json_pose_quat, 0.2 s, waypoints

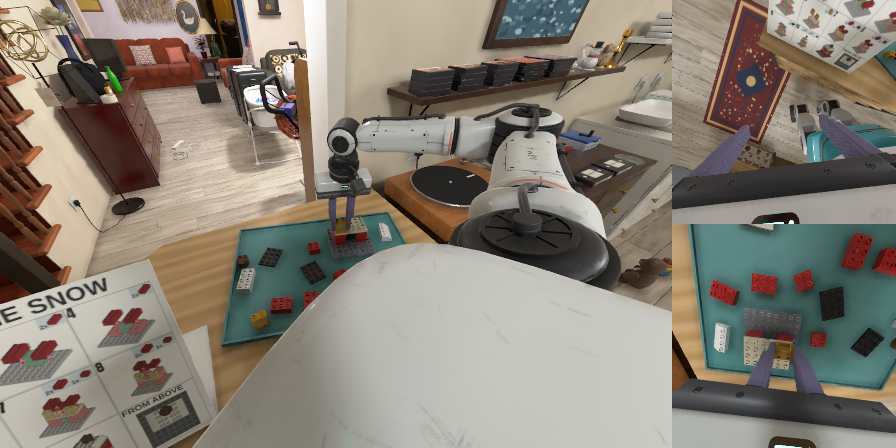R 361 -534 89, 7 -8 -99, 76 65 0, 31. L 269 258 383, 0 0 -100, 0 -100 0, 128. Base. Head -60 40. Camera 112 -74 534, 38 -66 -65, -87 -50 0
{"right": {"position": [0.361, -0.534, 0.089], "rotation": [0.048, 0.419, 0.906, -0.019], "gripper": 0.031}, "left": {"position": [0.269, 0.258, 0.383], "rotation": [0.000, -1.000, 0.000, 0.000], "gripper": 0.128}, "base": [0.000, 0.000, 0.000], "head": [-1.051, 0.701]}

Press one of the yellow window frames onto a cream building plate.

{"right": {"position": [0.361, -0.534, 0.090], "rotation": [0.048, 0.419, 0.906, -0.020], "gripper": 0.020}, "left": {"position": [0.268, 0.259, 0.382]}, "head": [-1.049, 0.701]}
